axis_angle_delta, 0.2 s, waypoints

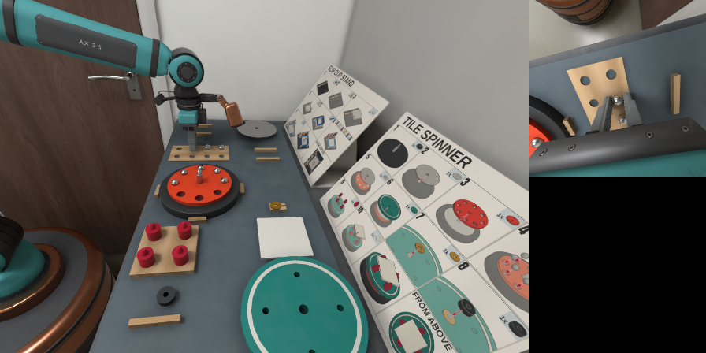R 669 -79 35, 0 0 -100, 35 94 0, 22. Base. Camera 526 -763 422, 42 69 -59, 88 -46 7

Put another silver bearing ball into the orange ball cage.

position: 0.0 0.0 0.0; rotation: -0.02 -0.96 -0.27 0.4; gripper: 1.1
base: 0.0 0.0 0.0
